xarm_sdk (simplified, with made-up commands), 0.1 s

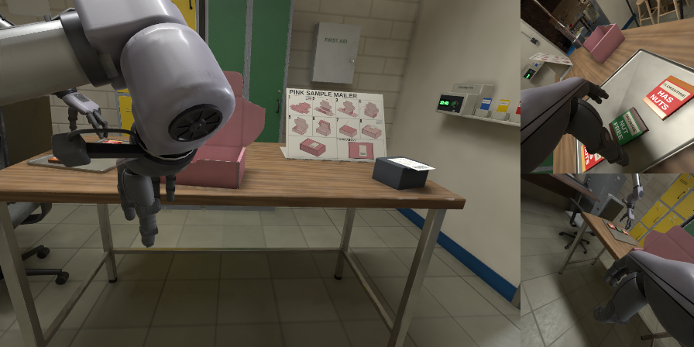R 445 -156 902, -2 11 -99, -16 98 12, 50, tips 15 15 124, 23 79 126, 5 79 126, -14 80 121, -35 80 109. L 311 606 874, 6 9 -99, -81 58 0, 96, tips 16 11 123, 26 -105 124, 5 -106 125, -11 -40 66, -27 -37 59. Base. Camera 440 -514 1097, 43 84 -33, 90 -43 6
right.set_servo_cartesian([444.7, -155.8, 901.6, 173.3, -0.2, -170.4])
right.set_gripper_position(439)
right.move_thumb(15.1, 14.7, 124.3)
right.move_index(23.4, 79.1, 125.6)
right.move_middle(5.0, 79.4, 125.6)
right.move_ring(-13.7, 79.8, 121.4)
right.move_little(-35.0, 80.1, 109.2)
left.set_servo_cartesian([310.9, 606.4, 873.6, -179.9, 6.1, -125.6])
left.set_gripper_position(850)
left.move_thumb(15.5, 11.5, 122.9)
left.move_index(25.9, -105.2, 124.2)
left.move_middle(5.0, -105.8, 125.1)
left.move_ring(-11.3, -40.3, 66.3)
left.move_little(-27.0, -37.4, 59.1)
base.move(0.0, 0.0, 0.0)

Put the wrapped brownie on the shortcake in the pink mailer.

right.set_servo_cartesian([445.0, -155.8, 901.7, 173.3, -0.2, -170.4])
right.set_gripper_position(442)
right.move_thumb(15.2, 14.6, 124.3)
right.move_index(23.7, 79.7, 125.6)
right.move_middle(5.0, 80.0, 125.5)
right.move_ring(-14.0, 80.0, 121.4)
right.move_little(-34.9, 80.2, 109.2)
left.set_servo_cartesian([310.9, 606.3, 864.6, -179.9, 6.1, -126.1])
left.set_gripper_position(831)
left.move_thumb(14.5, 3.5, 123.9)
left.move_index(24.9, -98.2, 125.2)
left.move_middle(5.0, -101.8, 125.1)
left.move_ring(-11.3, -40.3, 66.4)
left.move_little(-27.4, -37.6, 58.4)
